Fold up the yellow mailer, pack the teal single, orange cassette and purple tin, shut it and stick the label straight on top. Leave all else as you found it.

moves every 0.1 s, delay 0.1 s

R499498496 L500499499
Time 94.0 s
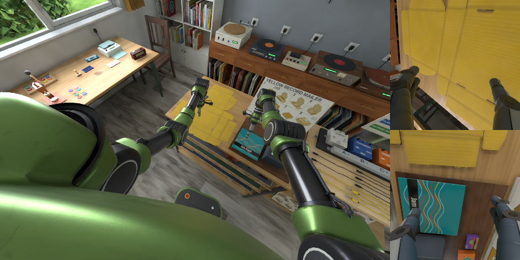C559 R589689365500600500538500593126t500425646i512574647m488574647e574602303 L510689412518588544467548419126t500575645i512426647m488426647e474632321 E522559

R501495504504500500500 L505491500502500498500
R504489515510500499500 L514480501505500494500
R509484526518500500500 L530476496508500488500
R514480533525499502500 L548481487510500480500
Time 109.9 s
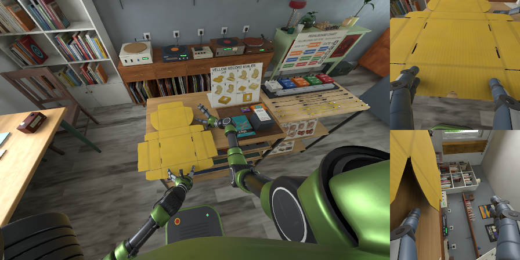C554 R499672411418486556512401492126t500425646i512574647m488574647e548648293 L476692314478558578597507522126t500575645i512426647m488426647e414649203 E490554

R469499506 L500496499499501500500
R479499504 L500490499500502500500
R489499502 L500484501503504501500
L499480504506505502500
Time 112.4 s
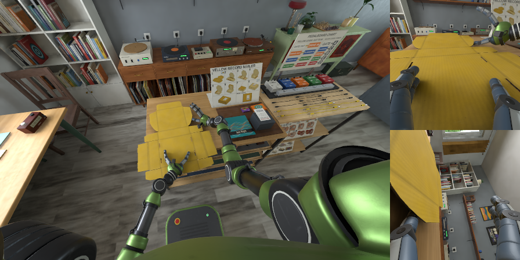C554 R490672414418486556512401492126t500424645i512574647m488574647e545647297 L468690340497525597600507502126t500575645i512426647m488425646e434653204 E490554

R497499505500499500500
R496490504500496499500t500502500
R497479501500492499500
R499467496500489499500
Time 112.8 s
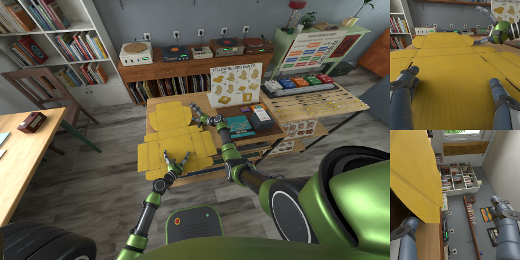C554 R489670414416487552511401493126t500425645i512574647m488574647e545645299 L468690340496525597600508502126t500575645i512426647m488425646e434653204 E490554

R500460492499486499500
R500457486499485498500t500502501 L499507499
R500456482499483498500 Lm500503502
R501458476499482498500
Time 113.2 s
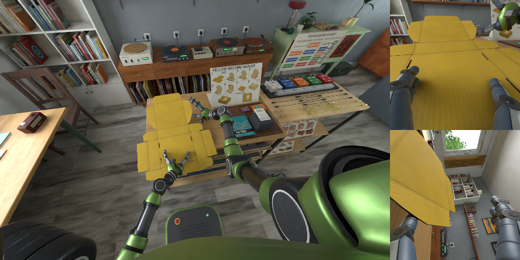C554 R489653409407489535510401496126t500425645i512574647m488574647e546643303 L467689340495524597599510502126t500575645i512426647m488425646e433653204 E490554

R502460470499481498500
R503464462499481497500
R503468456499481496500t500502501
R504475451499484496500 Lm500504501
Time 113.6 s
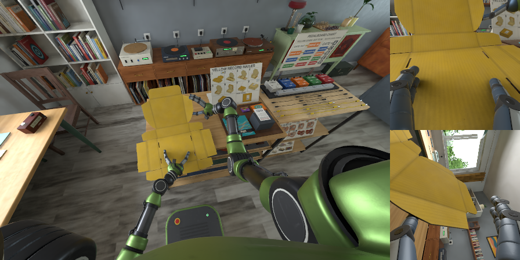C554 R490642397401493516507400499126t500425645i512574647m488574647e548643303 L467689340495524597599510502126t500575645i512426647m488425647e433653204 E490554

R504481448499488496500
R503490447499493496500
R501499449499496496500
R498513456499498496500
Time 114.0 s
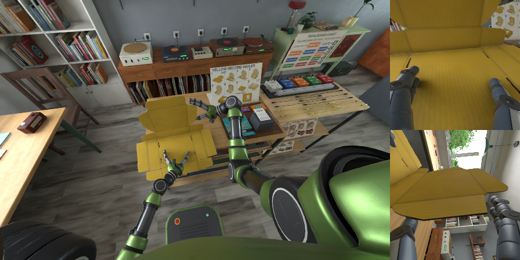C554 R492638378400499505501400499126t500426646i512574647m488574647e548648294 L467689340495524597600510502126t500576645i512426647m488426646e433653204 E490554

R495525464499499497500t500501501
R493534472499503497500 Lt500498501
R491538477500506497500t500499500
R491537482500509496500
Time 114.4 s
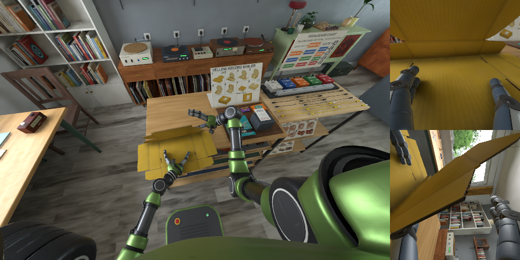C554 R491648367400503508497400500126t500427647i512574647m488574647e548653280 L468690340497525597600507502126t500576645i512426647m488426647e434653204 E490554

R491534487500510496500t500498499
R494527489499509497500
R497519489499508497500t500497499
R500511491499506498500 Lt500498501
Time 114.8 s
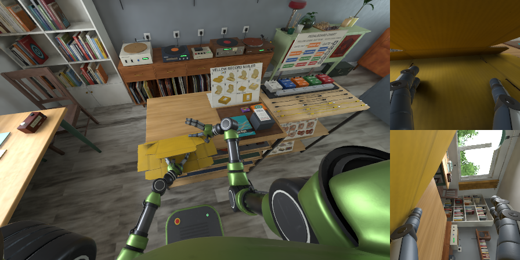C554 R488658363402508519492400501126t500428647i512574647m488574647e548656269 L468690340497525597600507502126t500576645i512426647m488426646e434653204 E490554

R500506494499503499500t500495498
R500498502499497501500t500494497
R500488509499492502500t500493496
R505470516499488504500t500492496
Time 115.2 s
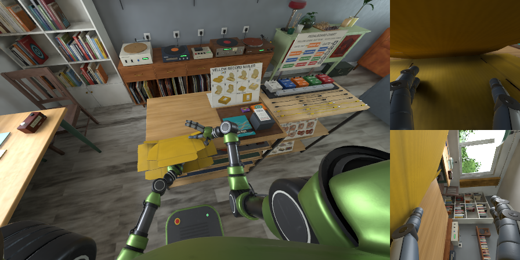C554 R488658363402507518493400500126t500428647i512574647m488574647e548656270 L468690340497525597600507502126t500575646i512426647m488426646e434653205 E490554

R511455522500486505500t500492496
R513447533500489506500
R510451545500494506500t500498499 Lt500497501m500504502
R502470560500500507500t500501501
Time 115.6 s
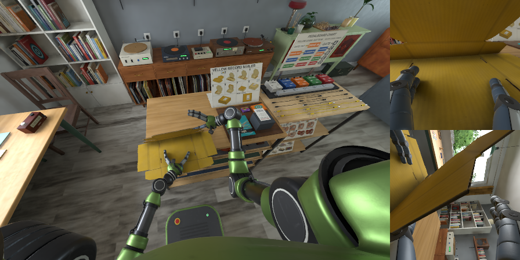C554 R492641374400501505499400500126t500420643i512574647m488574647e549650289 L468690340497525597600507502126t500575646i512426647m488426646e434653204 E490554

R496493570501505507500t500503502
R492517572501513506500t500504502
R491533567501520505500
R493540553501523504500
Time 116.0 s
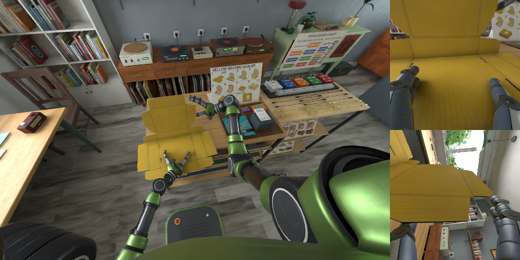C554 R490645401402491519508400498126t500424645i512574647m488574647e548642304 L468690340497525597600507502126t500575645i512426647m488425647e434653204 E490554

R496540538501522503500
R498534524501518502500
R499528515500514501500
R499518508 Lm500505501
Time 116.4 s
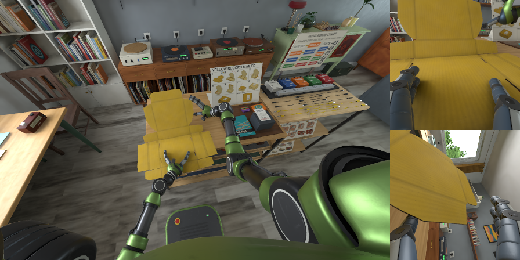C554 R489655410408488537511401496126t500425645i512574647m488574647e547643303 L468690340497525597600507502126t500575645i512426647m488426647e434653204 E490554

R499509503
hold
Lm500505502
hold
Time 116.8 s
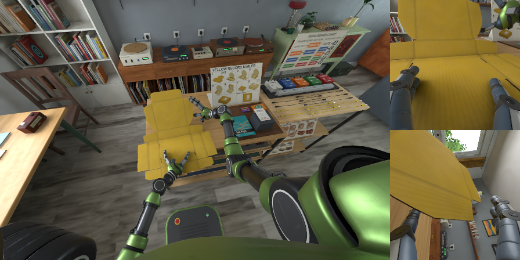C554 R489658411409489540510401496126t500425645i512574647m488574647e546643302 L468690340497525597600507501126t500575645i512426647m488426646e434653204 E490554

hold
hold
R500500500
R500500501
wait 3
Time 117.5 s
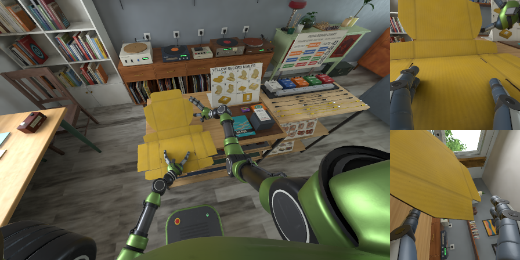C554 R489658412409489540510401496126t500425645i512574647m488574647e546643303 L468690340497525597600507502126t500575645i512426647m488426646e434653204 E490554

R505501500 L500499499
R509501501 L500493499498500501500
R511501501500499499500 L500489501495500500500
R510499500500497498500 L500487503492499499500
R509498499 L499487504489498499500t500501499m500498499
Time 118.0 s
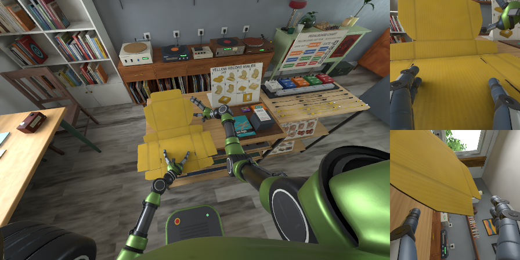C554 R492658412409489539510401496126t500425645i512574647m488574647e548642303 L468688340497529596600507501126t500573646i512426647m488430648e434653203 E490554

R510498500500497498500 L499488504487497498500t500502499m500496499
R513499498500494497500 L498489507482496497500
R516499497500490495500 L497491511476495496500
R518502495499488494500 L496492514472494495500
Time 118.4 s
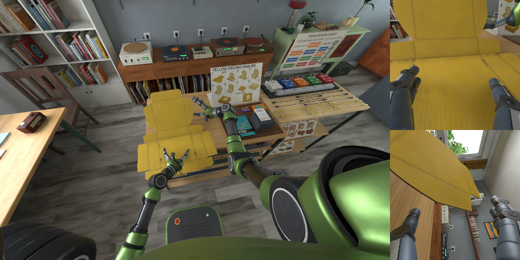C554 R496658412406492534507400496126t500425645i512574647m488574647e550640307 L467684342495545589600504504126t500575645i512426647m488426647e436655209 E490554

R518505493499487493500 L495494514470493495500
R516510490499487493500 L495495513469493495500
R515513487499487494500 L495497513469493495500
R512515486499488496500 L495499513469493495500
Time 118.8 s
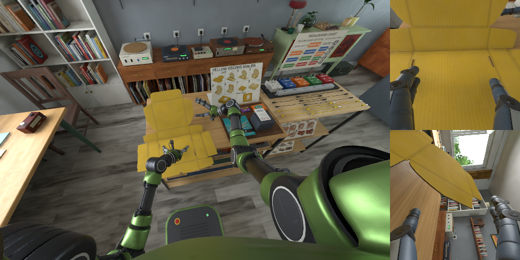C554 R502661409402500519499400498126t500425645i512574647m488574647e552635312 L466683347492575566599501511126t500575645i512426647m488426647e440658227 E490554

R510515485498489497500 L496500514470493495500
R507514485499491498500 L496502515470493495500
R505513484499492498500 L496504514471494495500
R502511484499494498500 L496509513473494495500
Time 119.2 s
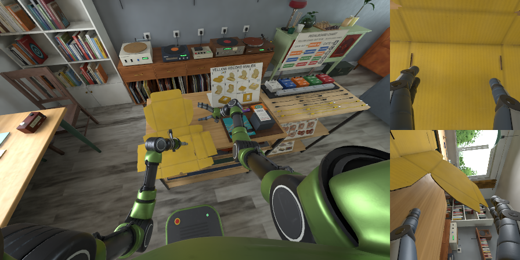C554 R505667403400504506496400499126t500425645i512574647m488574647e554633314 L464684351493594534598500519126t500575645i512426647m488426647e442656249 E490554

R500508484499495499500 L496513510477495496500
R498505484 L497516506485497498500
R497500484 L498515502
R498491479500501498500 L500510499
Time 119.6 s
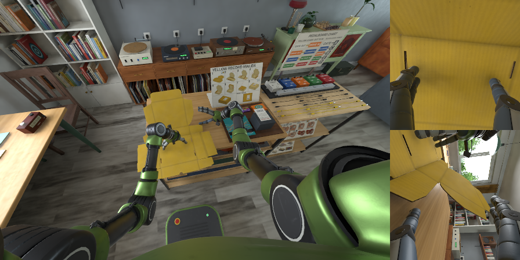C554 R506670398400505501495400500126t500425645i512574647m488574647e554636311 L463689354496600509597501524126t500575645i512426647m488426647e442653261 E490554

R500483473500504497500 L500505498
R496479467500509495500 Lm500501500
R490478464500511495500
R484479465500511496500
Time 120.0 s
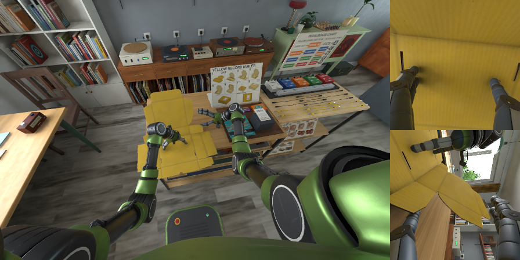C554 R505664389401510508490400501126t500425645i512574647m488574647e552646296 L463690355497600508597501524126t500575645i512426647m488425646e442653262 E490554

R480481468499508497500
R477484473499505498500
R474487476t500501500
R471490480 Lt500500501m500502501
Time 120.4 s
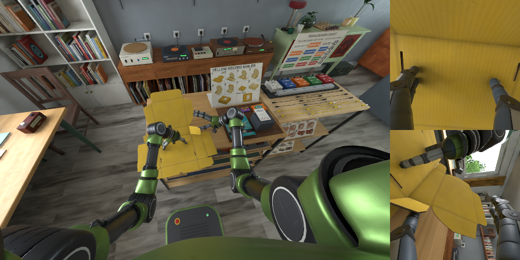C554 R498658379403515518486401502126t500424645i512574647m488574647e549652284 L463690355497600508597501524126t500575645i512426647m488425646e442653262 E490554

R469493484
R468497489t500501501
R469501493 Lm500502501
R472504497 Lt500499500
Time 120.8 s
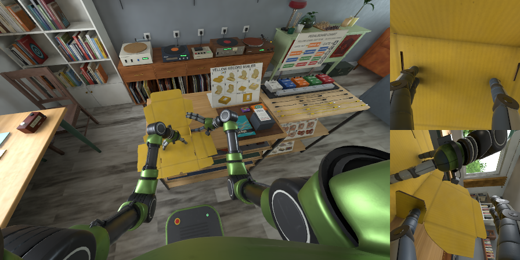C554 R487656374403515518486401503126t500425645i512574647m488574647e546653281 L463690355497600508597501524126t500576646i512426647m488426646e442653262 E490554

R475506500 Lm500502501
R480505502
R487504502 Lt500499500m500503501
R502499500
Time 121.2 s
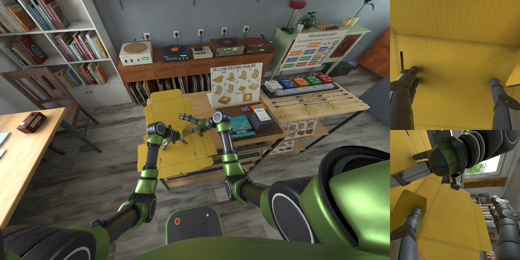C554 R479658374403514517486401503126t500425646i512574647m488574647e544653282 L463690355497600508597501524126t500575646i512426647m488425646e442653262 E490554

R516495497 Lt500499500
R530492498
R538494502t500499499
R541499509
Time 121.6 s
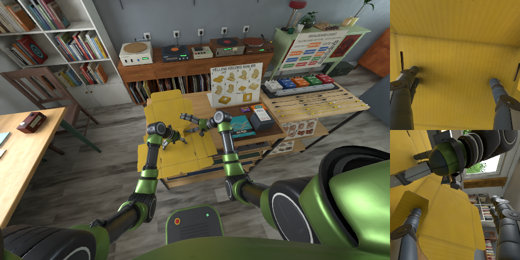C554 R487656374403514517486401503126t500426646i512574647m488574647e546653281 L463690355497600508597501524126t500575645i512426647m488425646e442653262 E490554

R539504515
R532508518 Lm500504501
R526509517
R528504504500500501500
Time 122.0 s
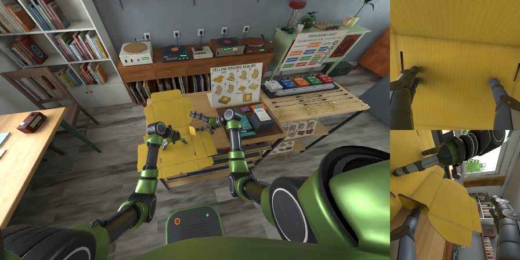C554 R498658379402514517486401503126t500425645i512574647m488574647e550651286 L463690355497600508597501524126t500575645i512426647m488425646e442653262 E490554

R534498488501500501500 Lm500504502
R542494469501500502500 L500505498
R547494457501500503500
R550498447501501504500
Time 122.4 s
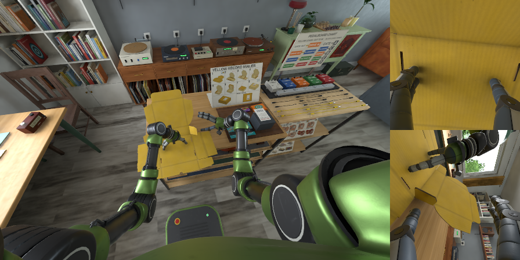C554 R511658374402512517488401502126t500425645i512574647m488574647e553654279 L463690355497600508597501524126t500575645i512426647m488425646e442653262 E490554

R551503440501501505500 Lt500498501
R549509434501502506500 Lm500505502
R547516431501503507500
R541525430502503509500
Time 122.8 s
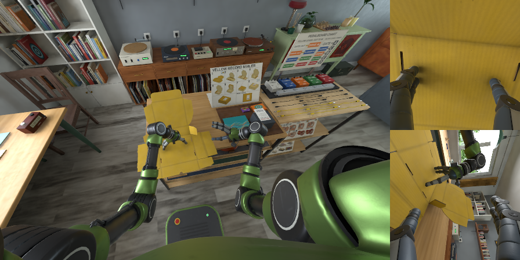C554 R529659353402506520494400501126t500425645i512574647m488574647e553657260 L463690355497600508597501524126t500575645i512426647m488425646e442653262 E490554

R534534431502503510500
R519545435503502512500
R502552442503501513500
R476550454503499513500
